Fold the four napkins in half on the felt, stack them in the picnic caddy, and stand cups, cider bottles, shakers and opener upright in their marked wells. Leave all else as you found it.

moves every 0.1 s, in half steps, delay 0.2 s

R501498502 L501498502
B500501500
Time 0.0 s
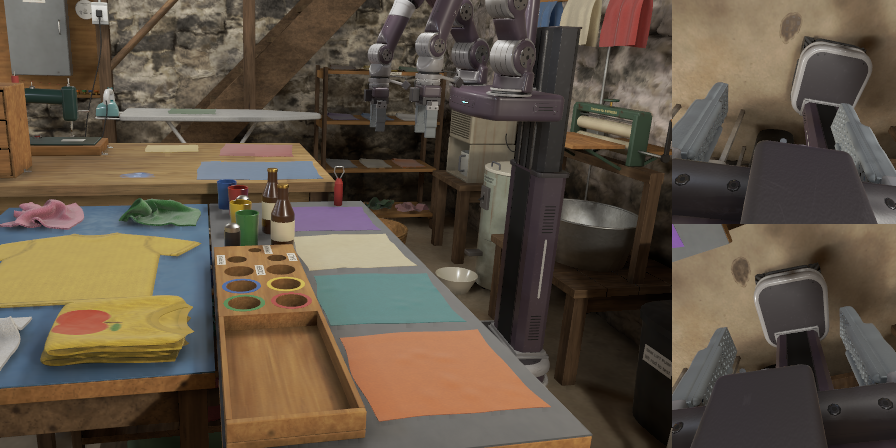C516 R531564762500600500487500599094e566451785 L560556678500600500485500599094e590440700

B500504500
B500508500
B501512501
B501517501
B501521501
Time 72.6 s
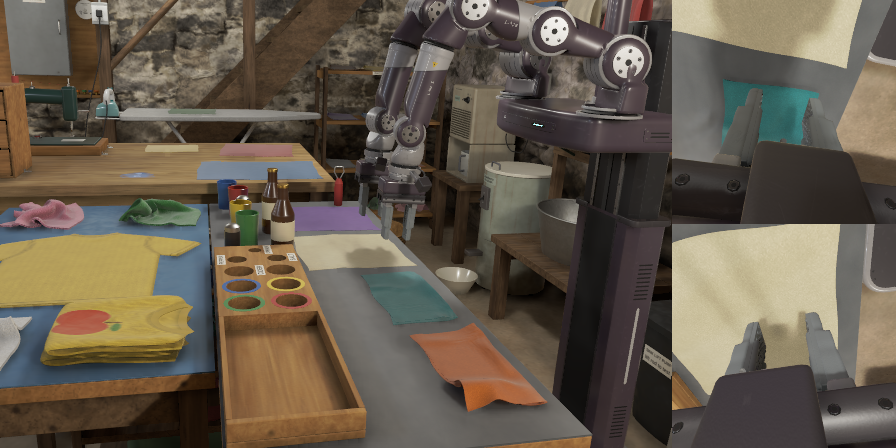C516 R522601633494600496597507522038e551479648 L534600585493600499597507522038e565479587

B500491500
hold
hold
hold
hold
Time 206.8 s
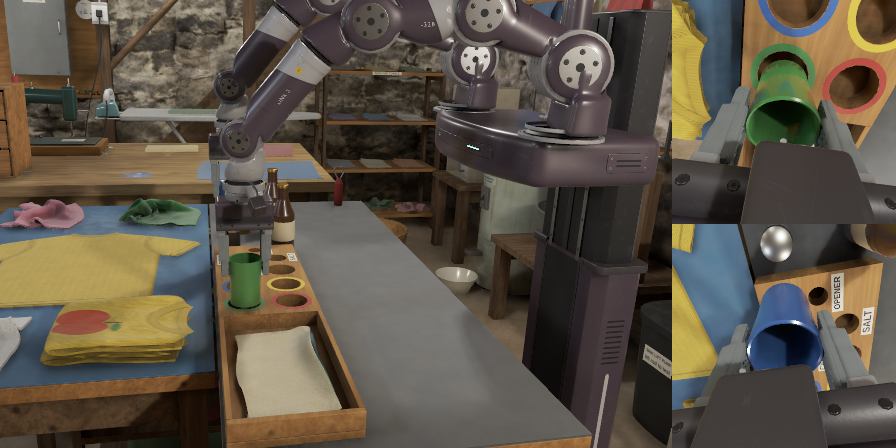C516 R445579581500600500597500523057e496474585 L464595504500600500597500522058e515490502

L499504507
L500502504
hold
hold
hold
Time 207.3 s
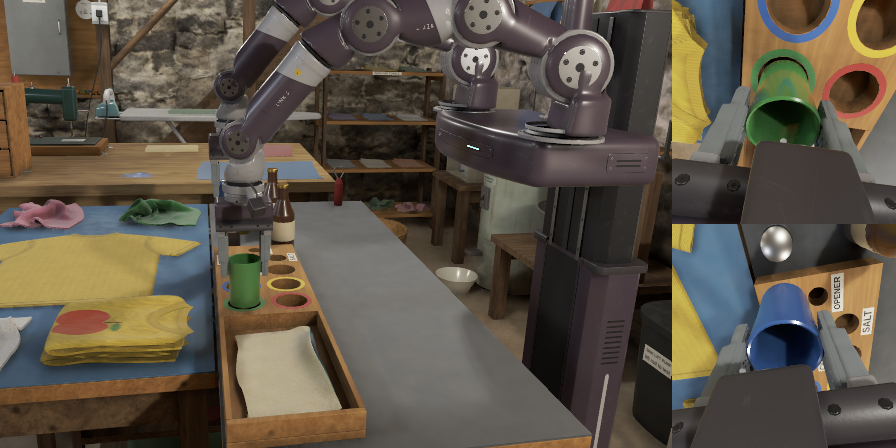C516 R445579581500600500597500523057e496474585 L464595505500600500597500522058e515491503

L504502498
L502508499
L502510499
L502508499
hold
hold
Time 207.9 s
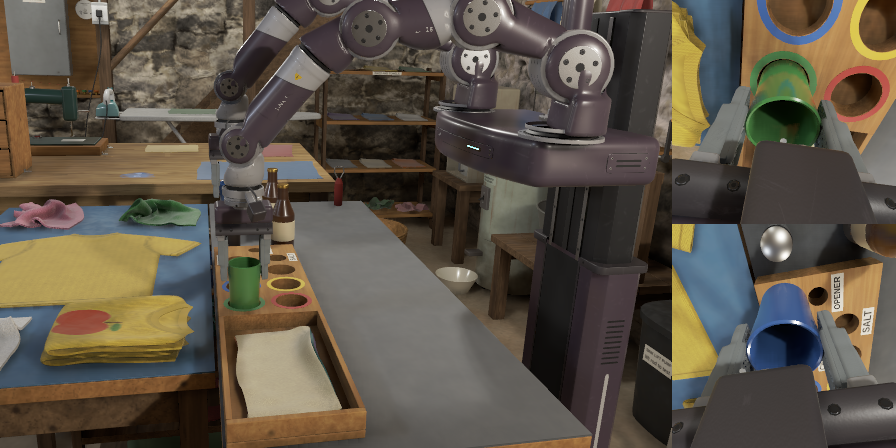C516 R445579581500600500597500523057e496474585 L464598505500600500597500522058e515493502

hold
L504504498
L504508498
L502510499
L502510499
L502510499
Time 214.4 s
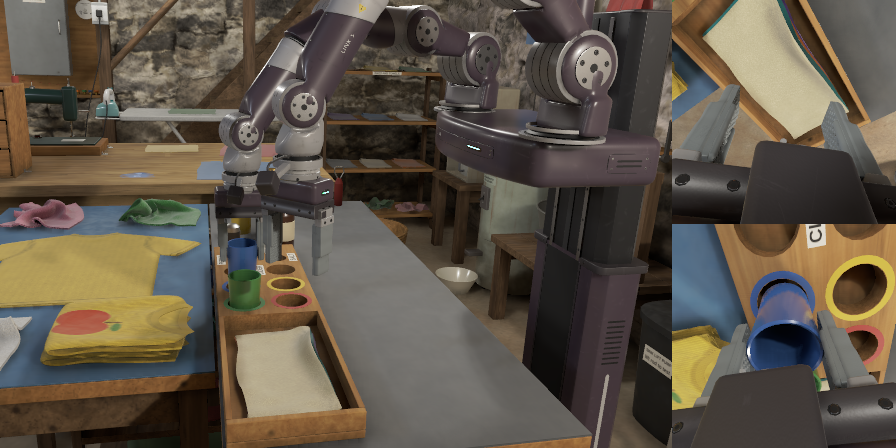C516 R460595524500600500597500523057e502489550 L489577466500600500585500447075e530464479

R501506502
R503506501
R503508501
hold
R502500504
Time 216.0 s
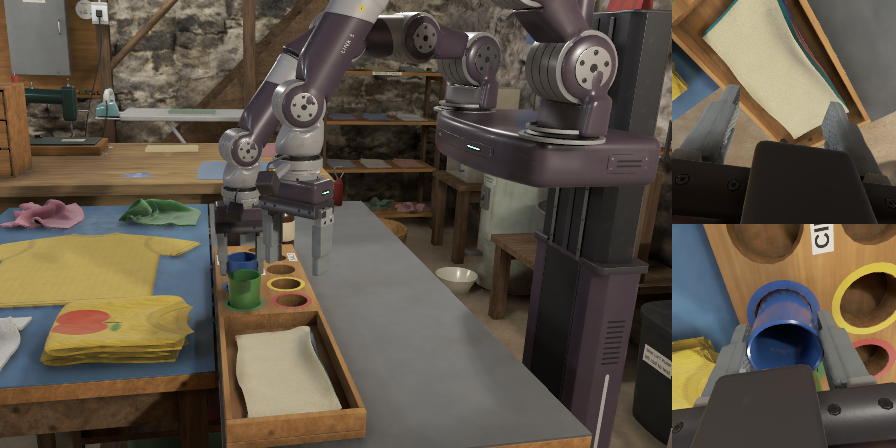C516 R460603524500600500597500523057e502495549 L489577466500600500585500447075e530464479

R501498502
hold
R501498502500500500515
hold
hold
hold
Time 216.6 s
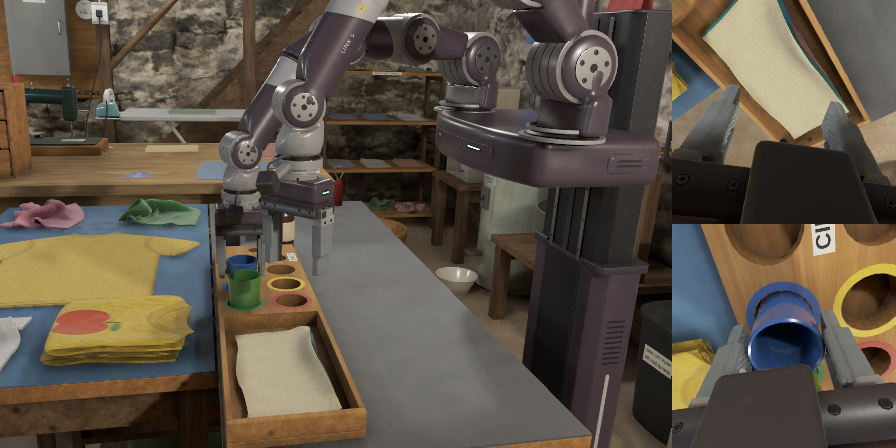C516 R459603524500600500597500523072e501496549 L489577466500600500585500447075e530464479

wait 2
R503476501
R503456501
R501450502
R502450504
R502452508500492500500 L501496506
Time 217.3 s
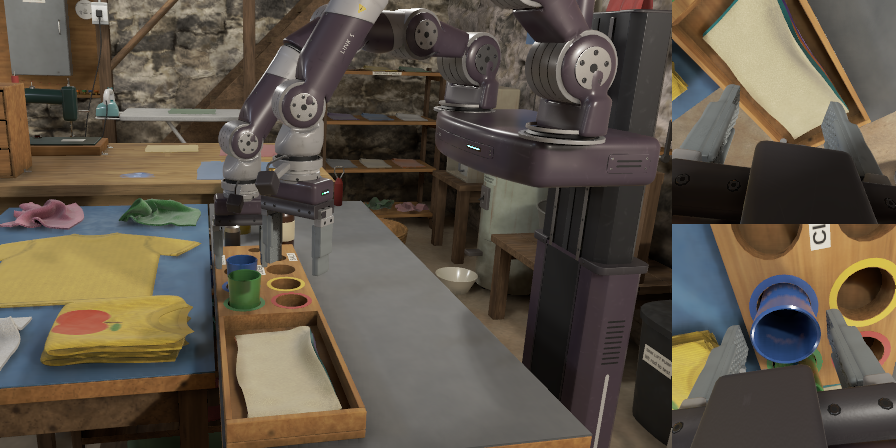C516 R459596524499600500597501523072e502489550 L489577466500600500585500447075e530464479

R500454513500482500500 L498494513
R502454533502476499500 L491490530
R501452554501474497500 L485484549500504500500
R499454571499472498500 L480478565500510500500
R498460578500472500500 L476478576500512500500
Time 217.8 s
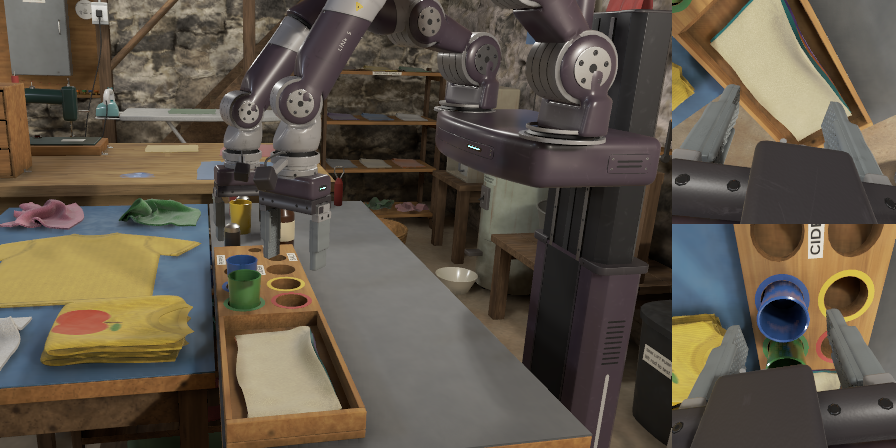C516 R459583531500600500592500539072e503477555 L487575472500600500584500446075e530463483

R500466572500472500500 L475482577500510500500
R499470564502472499500 L475488572500508500500
R500474556502474499500 L475490569503508501500
R502478551502476499500 L476492567503506501500
R501480545500476500500 L478492566500506500500
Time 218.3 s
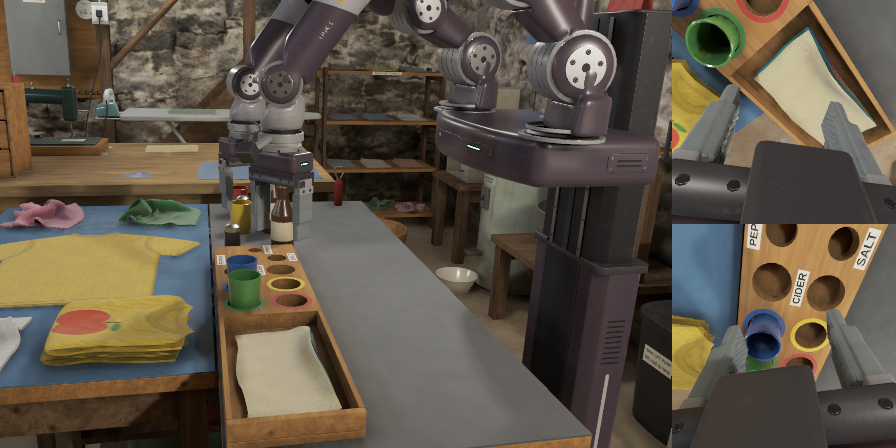C516 R459574549500600500579500562072e504466566 L480571492500600500579500438075e527463495

R499482541500478500500 L477492564
R502486538502480499500 L478494561501504502500
R502486533502480499500 L480496556501504502500
R501490529500482500500 L481498550502504499500
R501494524500484500500 L482496548502504499500
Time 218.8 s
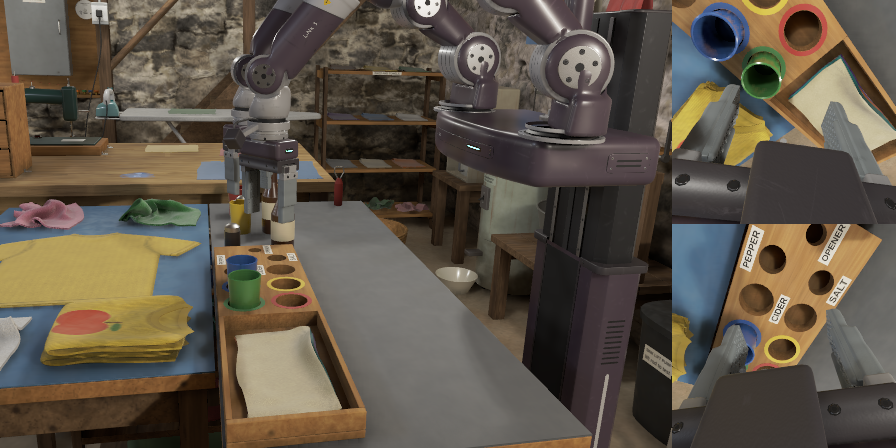C516 R458570560500600500564500577072e504462573 L473570509500600500576500435075e525466505

R502494521500484500500 L483496545
R502494517501484502500 L486498541501502502500
R501496511 L492498524
R502498504502498499500
hold
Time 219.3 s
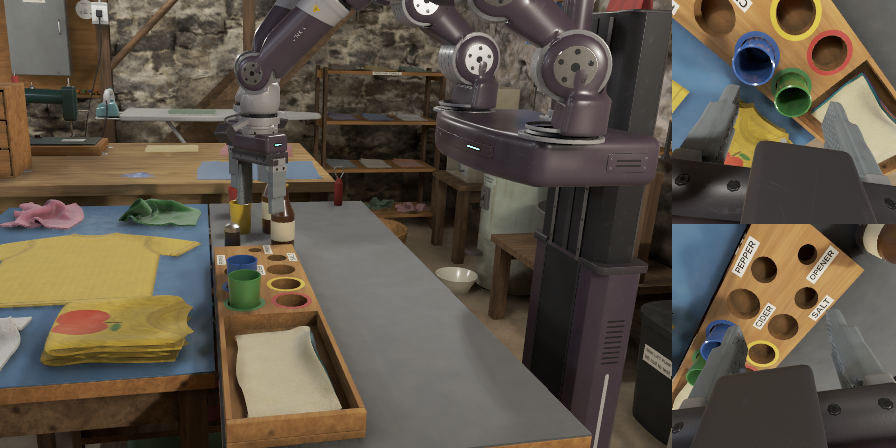C516 R458569566499600500553501585072e505461576 L468569521500600500574500433075e523470511

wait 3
R504498498 L504498498
hold
hold
L504498498
hold
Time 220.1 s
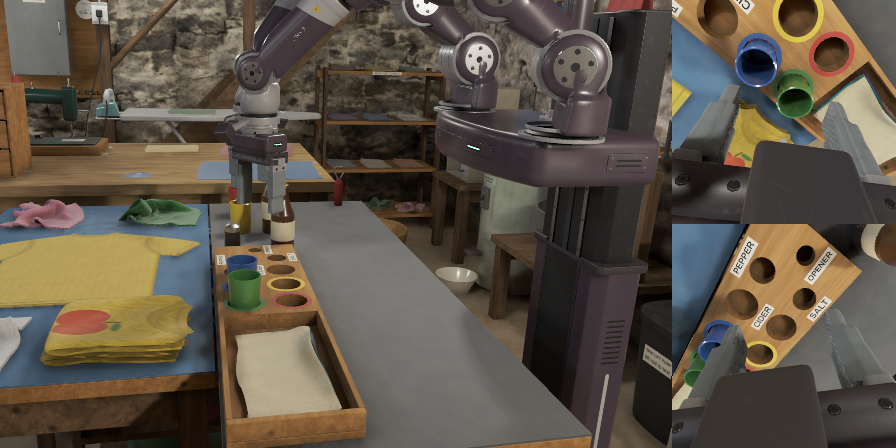C516 R458569566500600500553500585072e504461576 L468569520500600500574500433075e523470511

hold
L502498499 B500498500
B500492500
B500484500
B500476500
B500469500
B500462500
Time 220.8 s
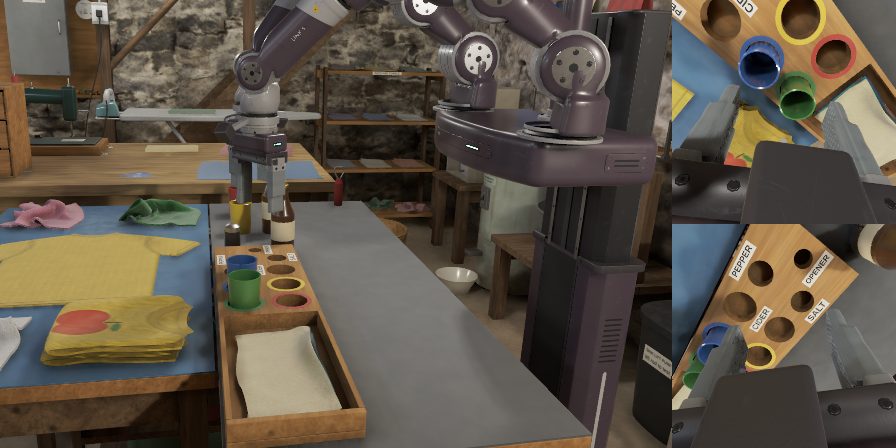C516 R457569569500600501553499585072e503461582 L468569524500600501574500433075e521470517

B500454501
B500448501
B500444500
B500440500
B501436501
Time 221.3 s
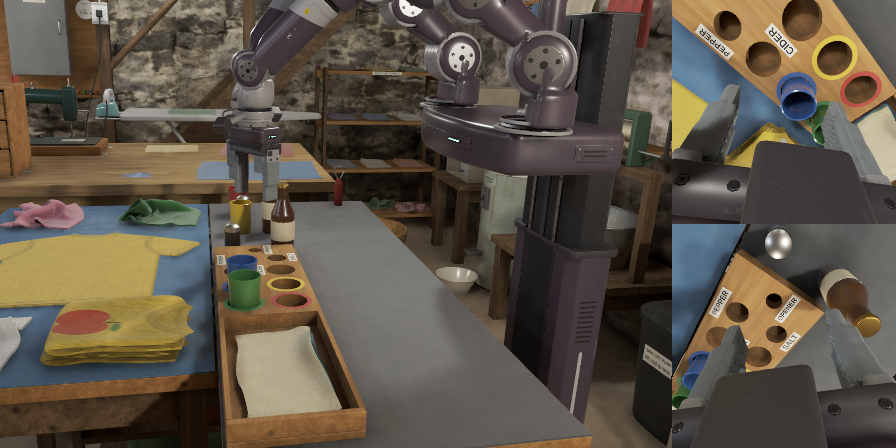C516 R452569593500600500553500585072e497461607 L462569548500600501574500433075e516470542

B501433501
B500432500
B500431500
B500433501
B500434501
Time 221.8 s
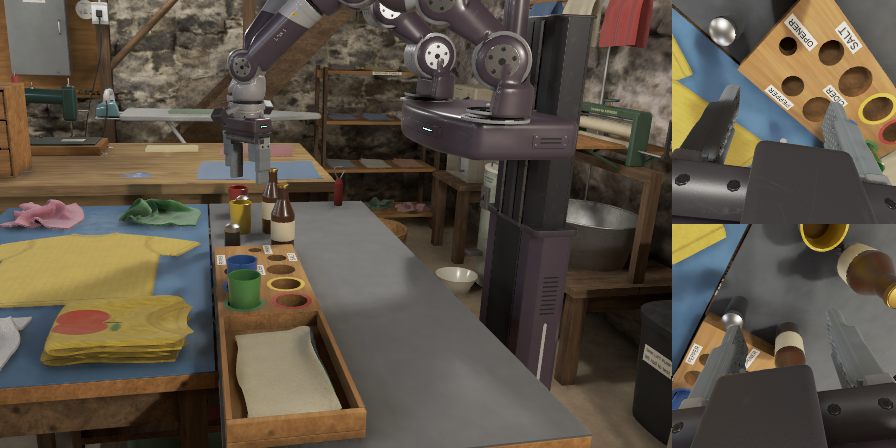C516 R443569629500600500553500585072e488461643 L453569583500600500575500433075e507470578

B500437500
B500440500
B500444500
B501449501
B501456501
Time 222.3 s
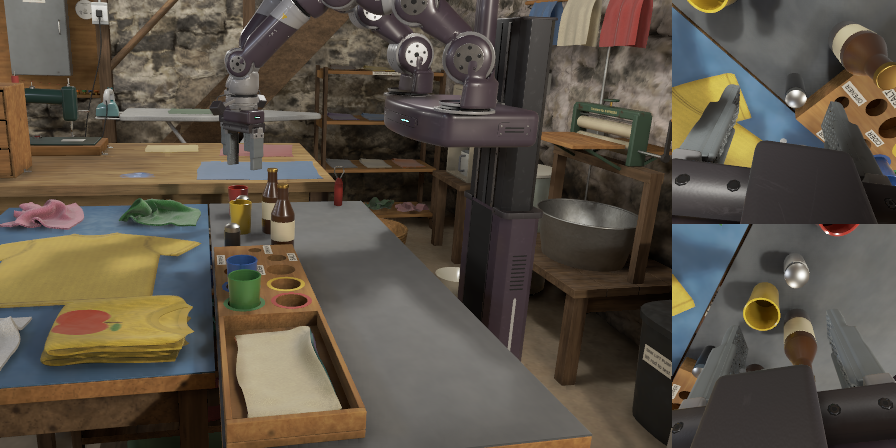C516 R435569663500600500553500585072e480461676 L445569617500600500575500434075e499470611

B500463500
B500470500
B500477500
B500485500
hold
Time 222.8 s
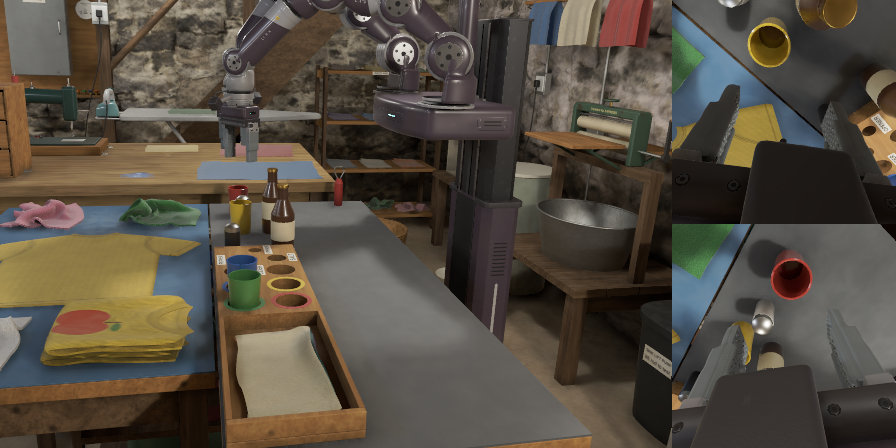C516 R430569683500600500552500585072e476461694 L440569638500600500575500434075e495469629

hold
hold
hold
hold
hold
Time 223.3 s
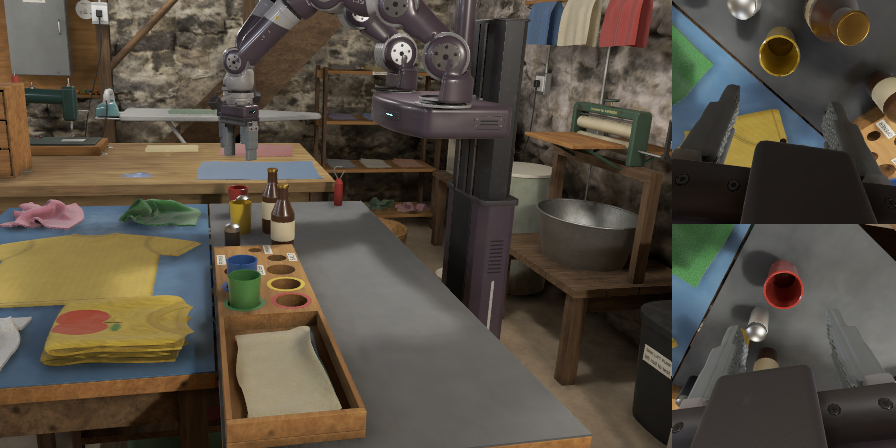C516 R429569685500600500552500585072e475461696 L440569639500600501575500434075e494470631

hold
hold
hold
hold
hold
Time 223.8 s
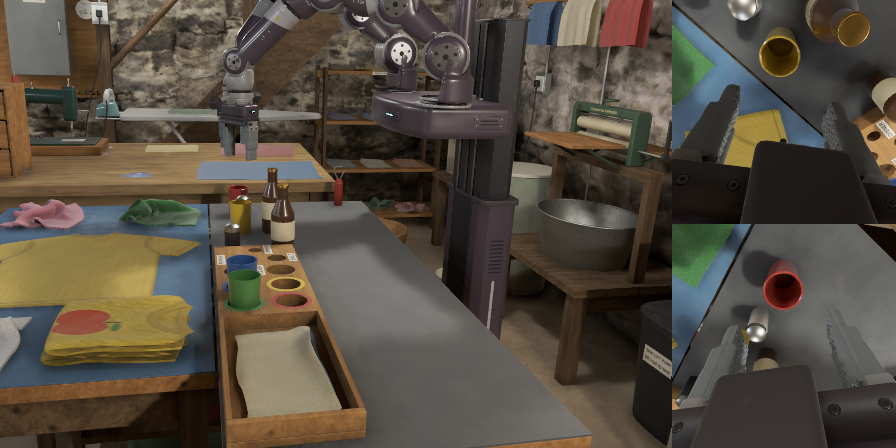C516 R429569686500600500552500585072e475461696 L440569640500600500575500434075e494470631

hold
hold
hold
R506514495 L501514506
R511530492 L498530513500502500500
R510542493 L497542511
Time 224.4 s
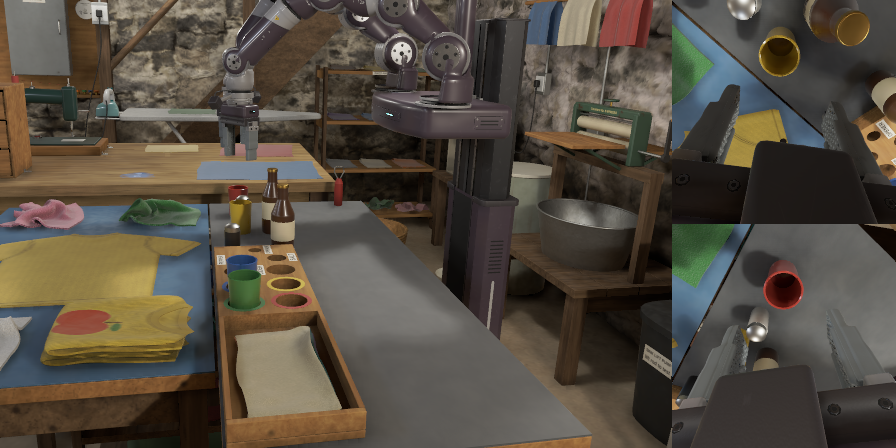C516 R429569685500600500552500585072e475462696 L440570640500600500575500434075e494471631

R506548495 L499548507
R505554497 L502554504
R505558497 L503556501
R504556498 L504556498
R503552501 L502552499
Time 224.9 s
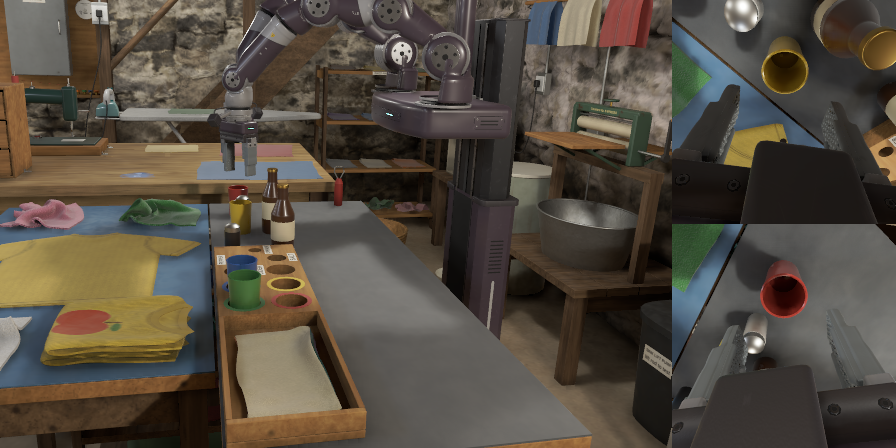C516 R431583684500600500553500585072e470471694 L439583643501600500574500433075e490481633

R503546501 L502546499
R502536499 L502536499
R502518499 L504520498
hold
hold
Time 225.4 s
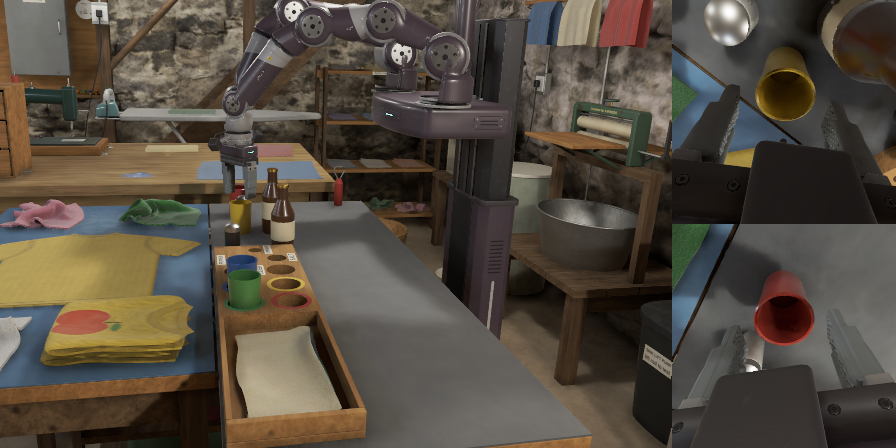C516 R431596684501600500552499585072e467480693 L439596642501600500574500433075e488490633

hold
R502510499 L504508500
R502522499 L506520499
R502528499 L504530500
R504530498 L503532501
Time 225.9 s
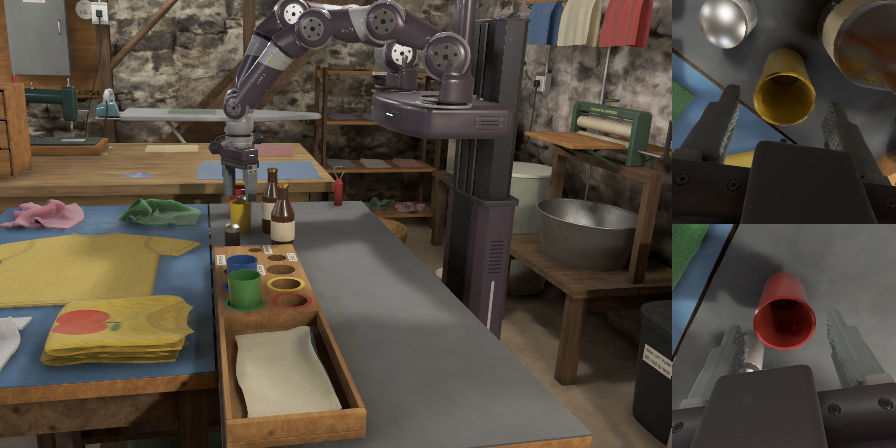C516 R431598684500600500552500585072e467483693 L439598642500600500574500433075e488492633

R504530500 L502530499
R503524501 L504524498
R502512499 L504512498
R502502499
hold
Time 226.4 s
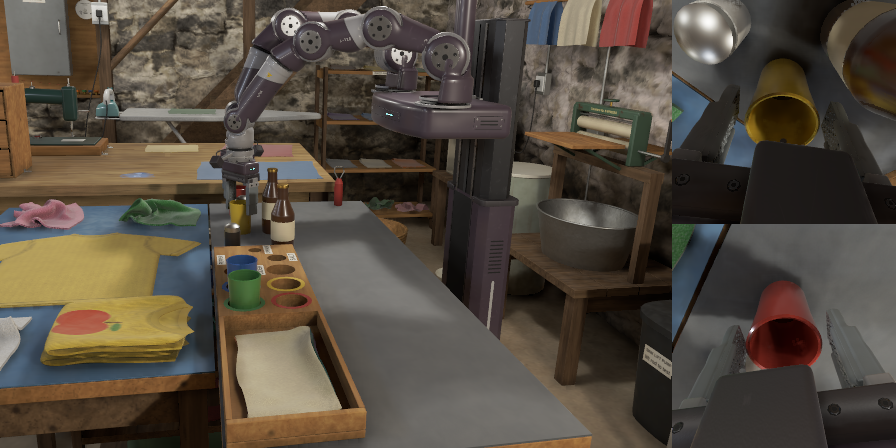C516 R431606684500600500552500585072e465489692 L439606642501600500574500433075e487498634

hold
R502498499500502500497 L503498501500500500497
hold
R502498499500500500497
hold
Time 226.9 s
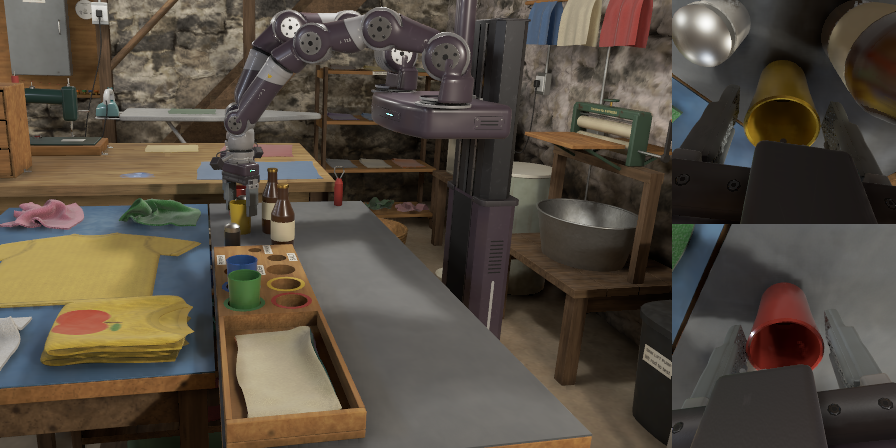C516 R431606684500600500553500585069e465489692 L439606642500600500574500433075e487498634

R504498500500500500497
hold
R502496499500500500497 L502498499501500502497
hold
R502498499501500502497 L502498499500500500497
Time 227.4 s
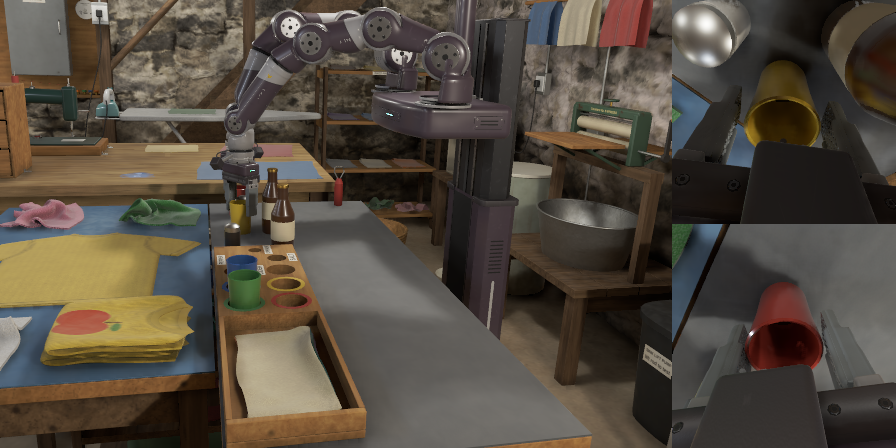C516 R431606684500600500553500585060e465489692 L439606642500600500574500433069e487498634

hold
R502498499500500500497 L502498499500500500497
hold
L504498498500500500497
hold
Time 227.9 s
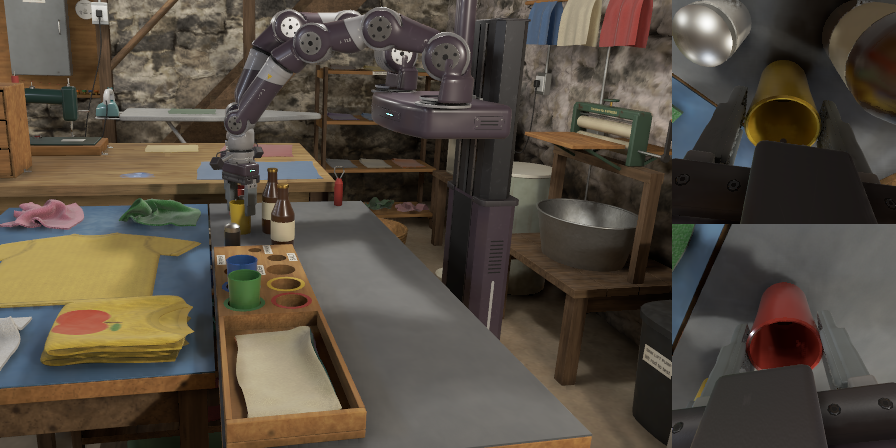C516 R431606684500600500553500585058e465489692 L439606642500600500574500433063e487498634

L502498499500500500497
hold
L503498501500500500497
hold
hold
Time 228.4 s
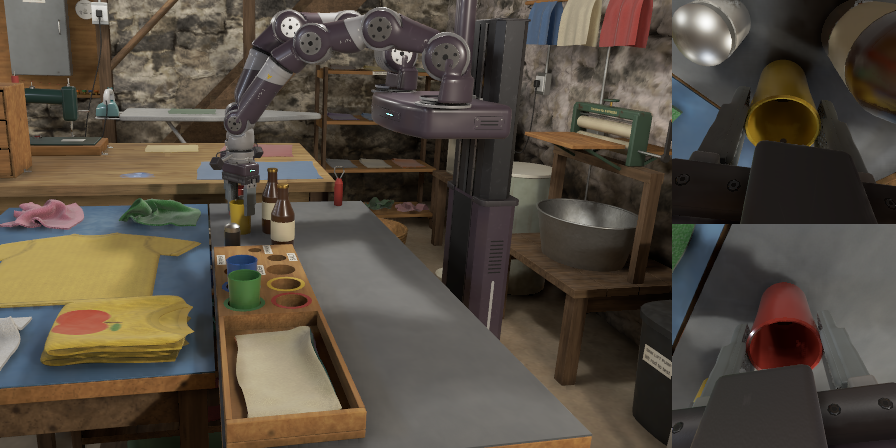C516 R431606684500600500553500585058e465489692 L439606642500600500574500433058e487498634

hold
R503482501 L502482499
R503464501 L502464499
R502450499 L502450499
R504444498 L504444498
R500438500 L502438499
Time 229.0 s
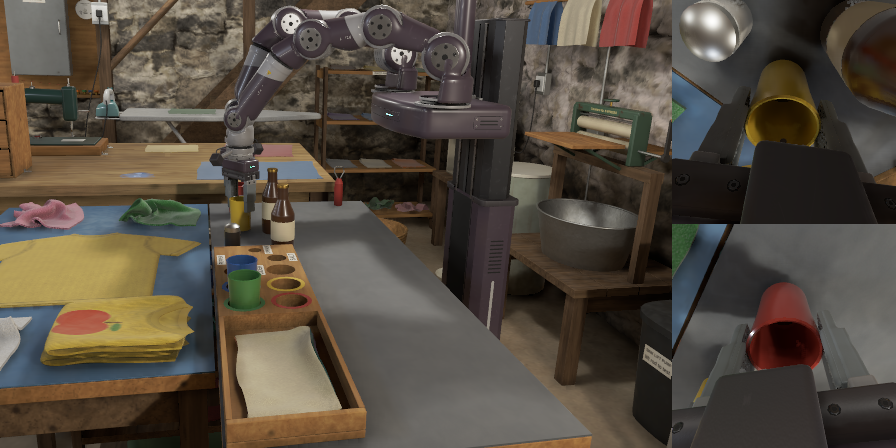C516 R431601684500600500553500585058e467483693 L439601642500600500574500433058e488493634

R499438503500498500500 L501436497
R497440506 L501440497
R494444510 L500444496
R492452511 L498452496
R493460508500502500500 L498460496
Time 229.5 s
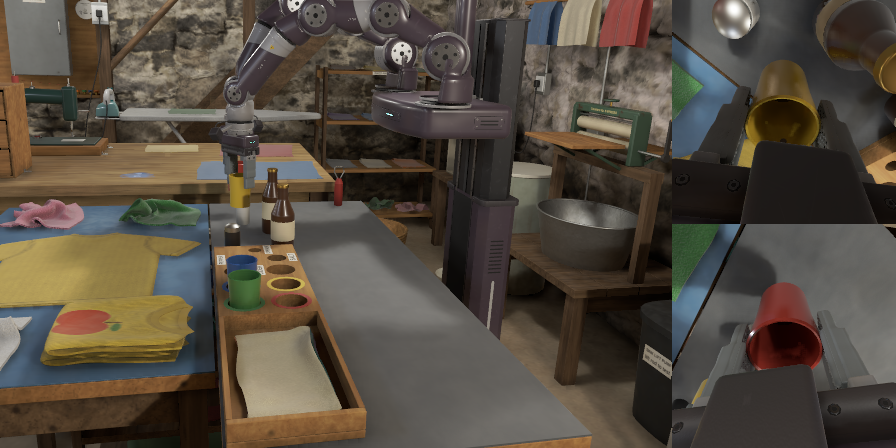C516 R430585685499600500552500585058e471471695 L439585642500600500574500433058e491480633

R498476505 L501476497
hold
R502498499
hold
L502498499
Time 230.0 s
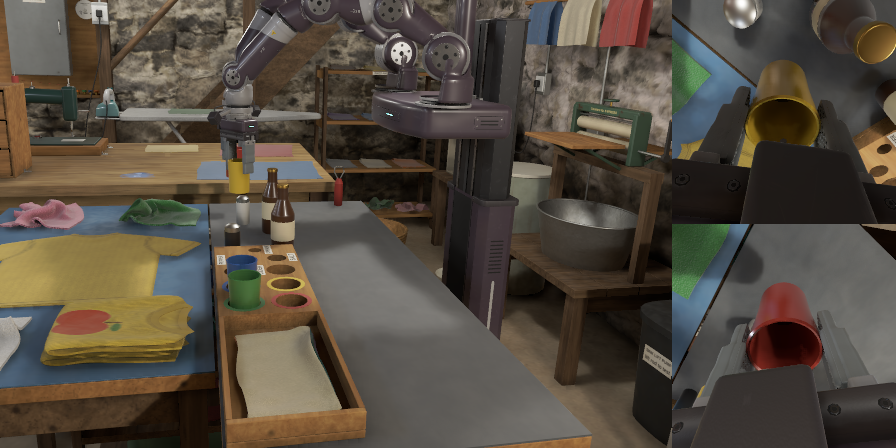C516 R428578687500600500553500585058e472467696 L439578642500600500574500433058e492477632

B500504500
B500512500
B500522499
L504498491501500502500 B500530499
B500538500
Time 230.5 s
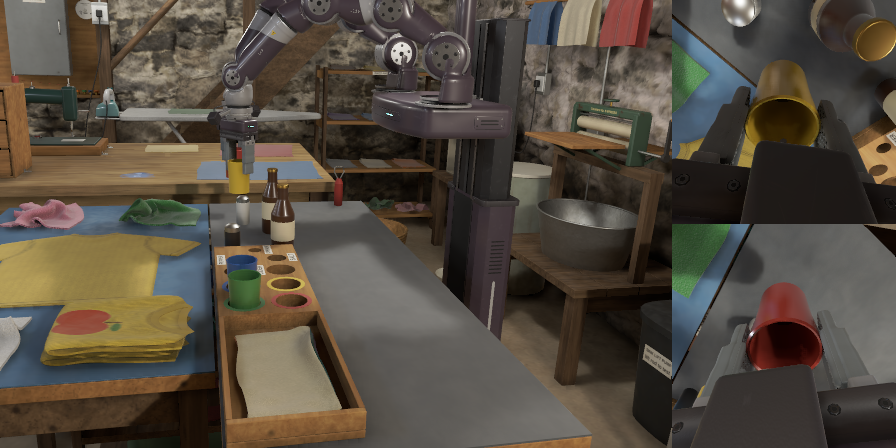C516 R429579685500600499553501585058e473467691 L439579639501600500574499433058e493477627

B500545500
B500551499
R503498501 B500556499
B500561499
B501565499
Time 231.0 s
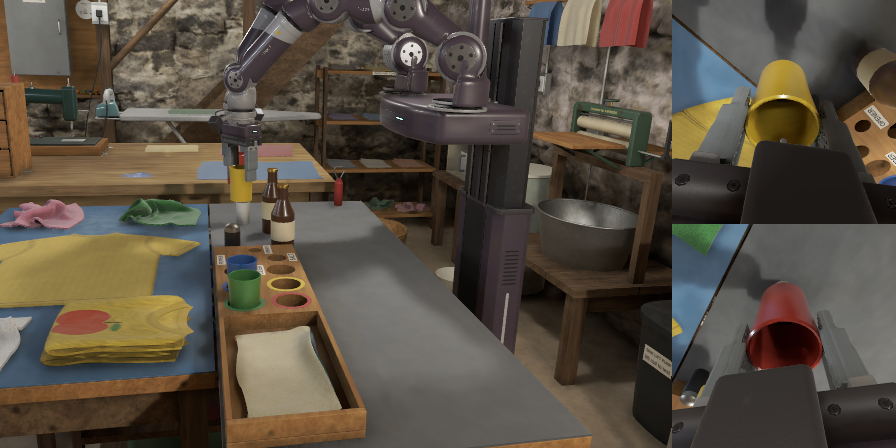C516 R435579661500600500553500585058e479467667 L445579616500600500574500433058e499476603

B501568499
B500569499
B500569499
B500568499
B500566499
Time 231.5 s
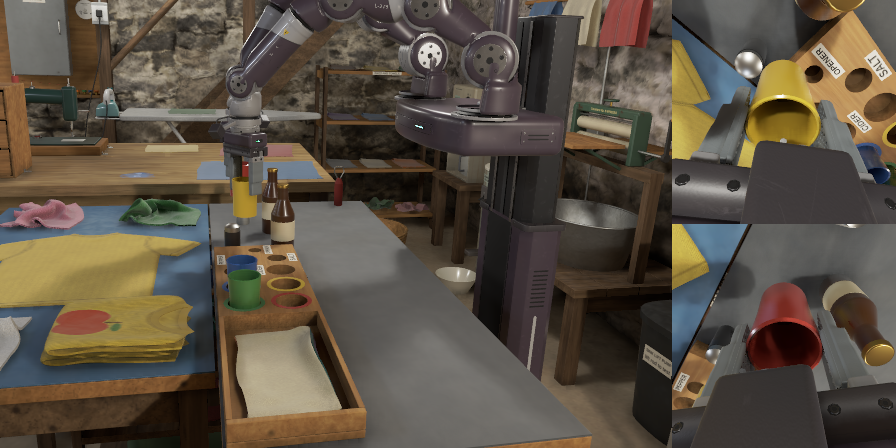C516 R443579625500600500554500584058e487467631 L453579580500600500574500432058e507476567

B500563499
B500559499
B500554500
B500548500
B500542499
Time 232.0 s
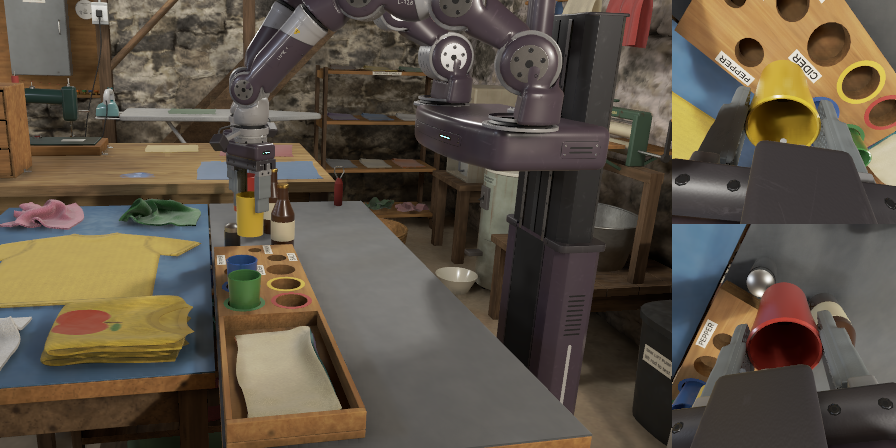C516 R451578592500600500554500584058e495467598 L461579546500600500573500432058e514477534

B500534499
B500526500
B500517500
B500509500
hold
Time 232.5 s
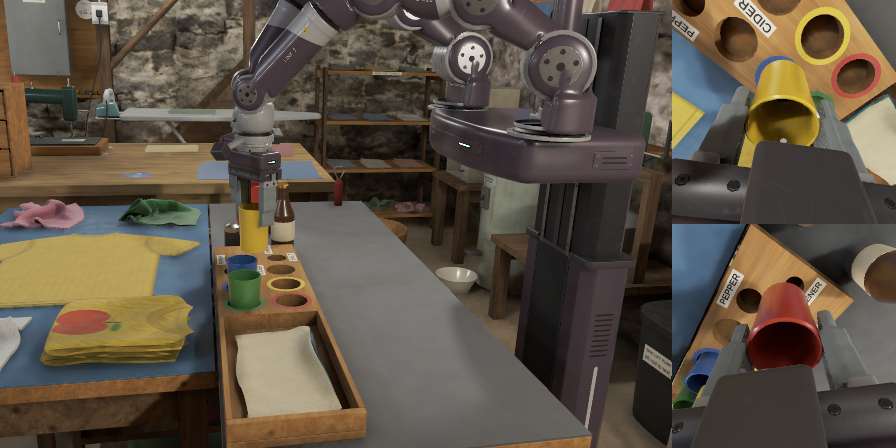C516 R455578573500600500554500584058e499467581 L465579527500600501573500432058e518476517

hold
hold
hold
hold
hold
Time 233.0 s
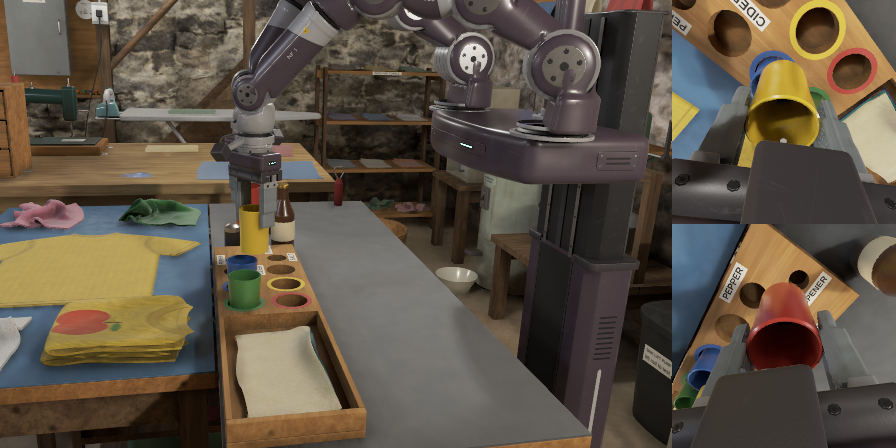C516 R455579573500600500554500584058e499467581 L465579527500600500573500432058e518476517

hold
hold
hold
hold
L522498502
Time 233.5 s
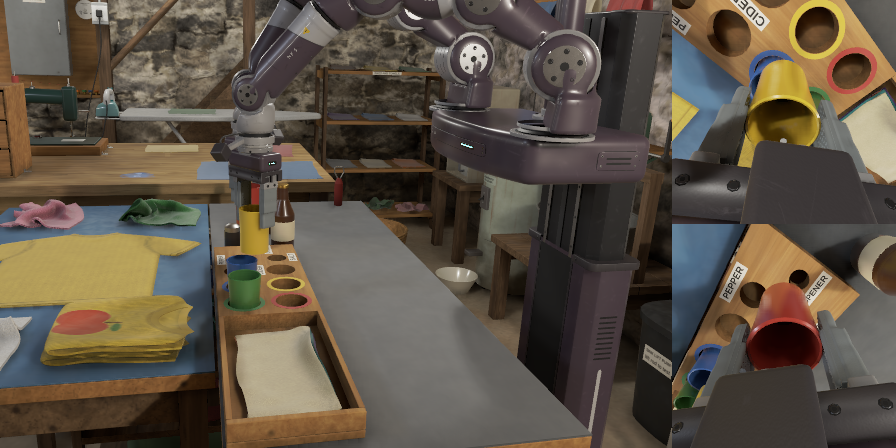C516 R456579572500600500554500584058e499467581 L465579527500600500573500432058e518476517

L541498505
L548498506
L548500506
L546502505
L539506505
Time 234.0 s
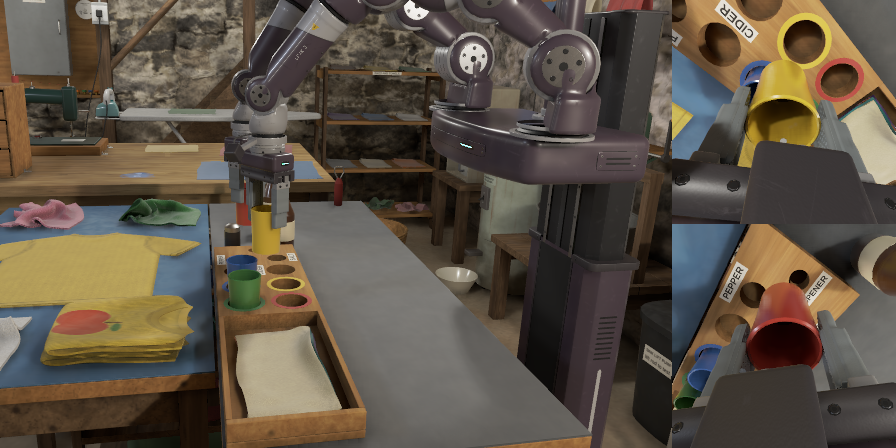C516 R456579572500600500554500584058e499467581 L473579528500600500573500432058e522471518

L524510503500498500500
L514518502
L507532501
L504542498
L502542499
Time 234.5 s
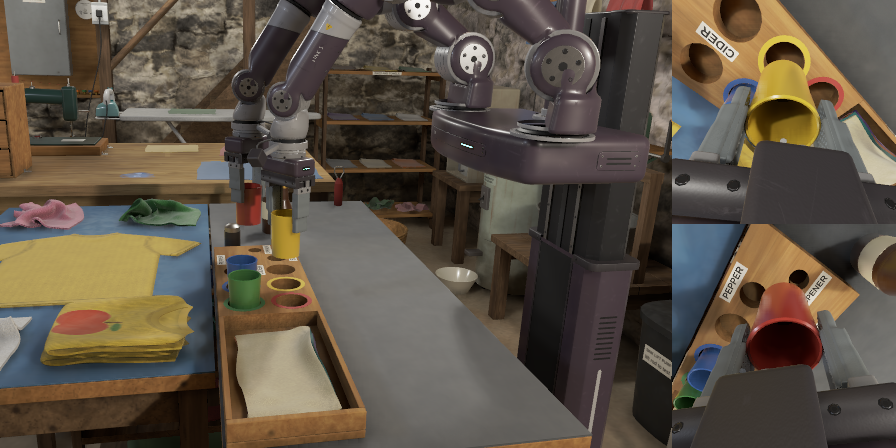C516 R456579572500600500554500584058e499467581 L480583529500600500574500433058e523472519

L504536498
L502530499
L504526498
L504514500
hold
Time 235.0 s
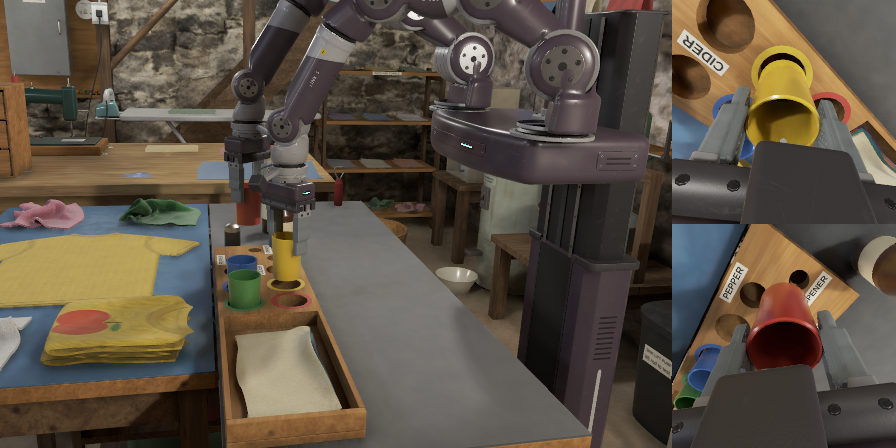C516 R456579572500600500554500584058e499467581 L480594529500600500574500433058e520480520

hold
hold
L497500499
L496502500
hold
hold
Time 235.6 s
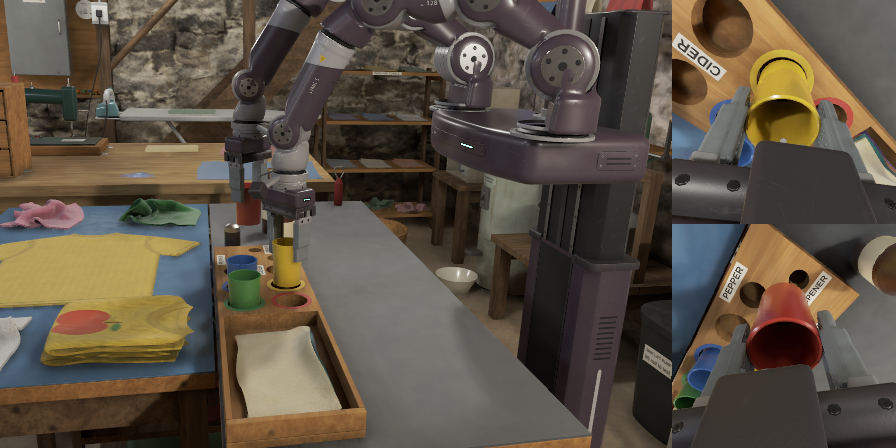C516 R456579572500600500554500584058e499467581 L480595529500600500574500433058e519481520

hold
L504502498
L504508498
L502510499
L500508500
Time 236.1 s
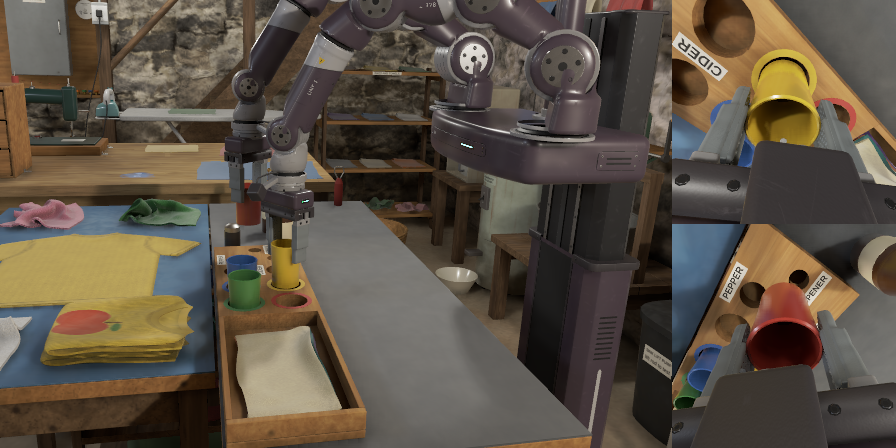C516 R456579572500600500554500584058e499467581 L480597529500600500574500433058e519482520

hold
hold
hold
L504504498
L504512498
L502514499
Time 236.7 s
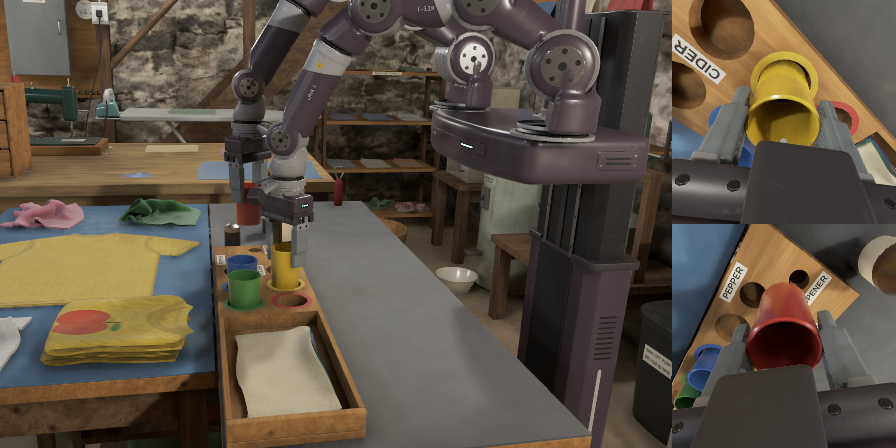C516 R456579572500600500554500584058e499467581 L480598529500600500574500433058e519484520

L502514499
L503514501
L504512500
L502504499
L502500499
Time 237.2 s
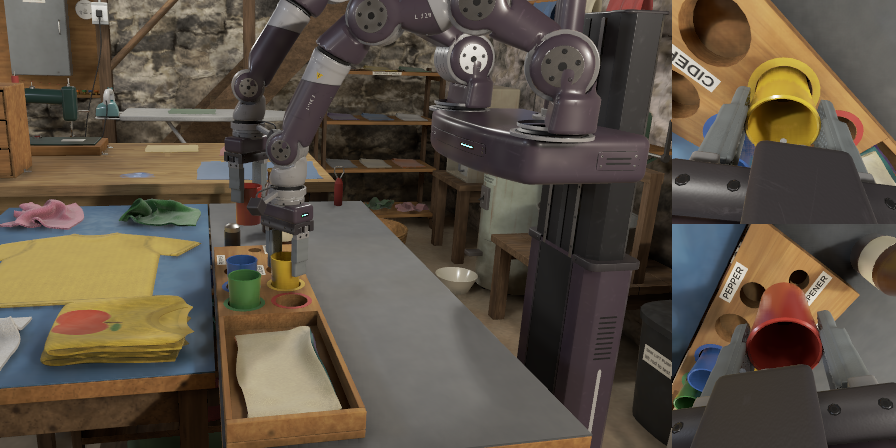C516 R456579572500600500554500584058e499467581 L480603529500600500574500433058e518487520

hold
hold
L504500498500500500512
hold
hold
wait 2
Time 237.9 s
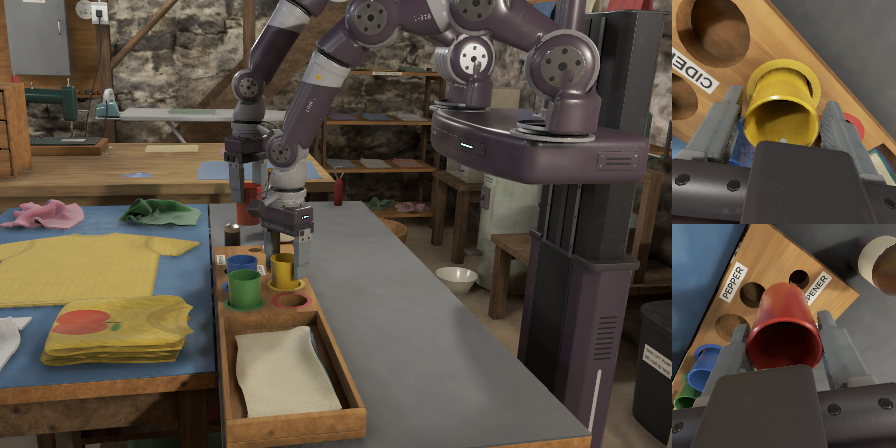C516 R456579572500600500554500584058e499467581 L480603529500600500574500433070e518488520

hold
L502480499
L502460499
L502454499
L503458501
L500460500
L502464499
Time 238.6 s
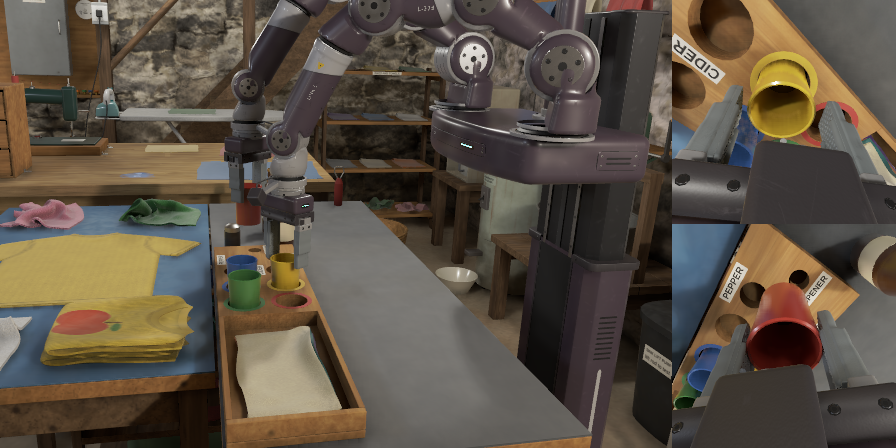C516 R456579572500600500554500584058e499467581 L480596529500600500574500433070e520480520

L502478499
hold
hold
R504498498500502500500 L504488495500496500500
R506498495500504500500 L507476492500494500497
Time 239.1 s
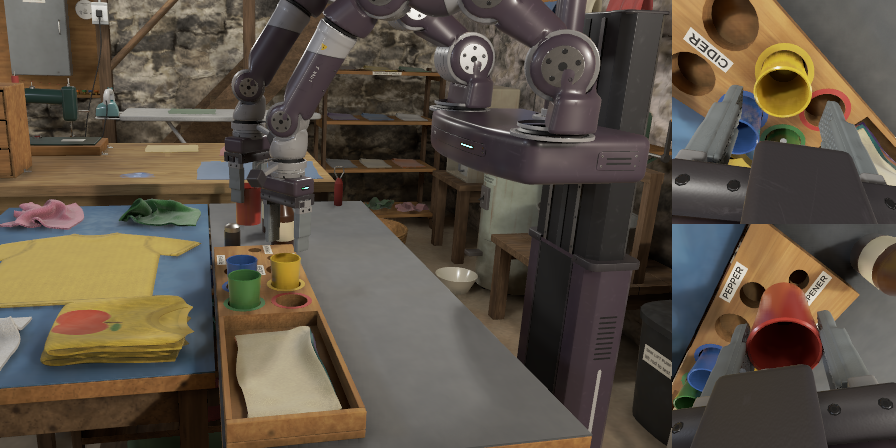C516 R456579572500600500554500584058e499467581 L480590529500600500574500433070e521477520

R510496488500506500500 L512472485500494500500
R514496484 L517472476500490500500
R519496476500502500500 L520474465500488500500
R522496468 L524474456500486500497
R524494460 L531476448500482500500
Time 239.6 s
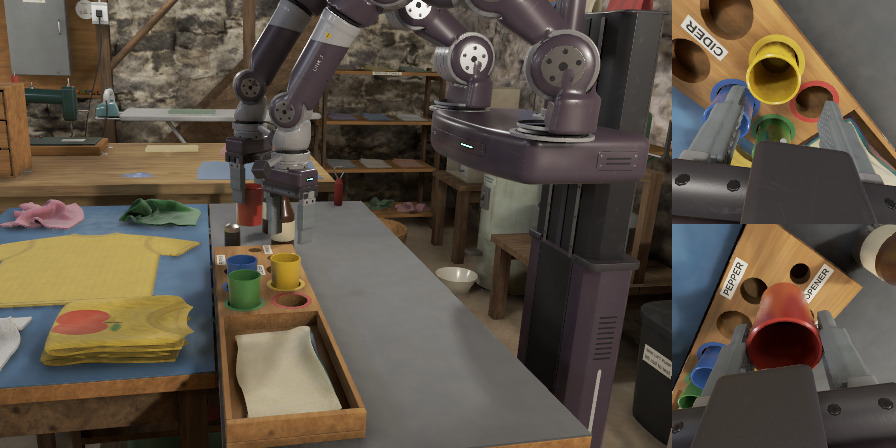C516 R458579570500600500557500582058e500466579 L482584525500600500579500438067e524470516

R530494455500498500500 L536476440499478498500
R533496451500496500500 L538478435499476498500
R534496448500496500500 L541480431500476500497
R534496444500496500500 L539480432500476500500
R533496442500496500500 L538480435499474498500
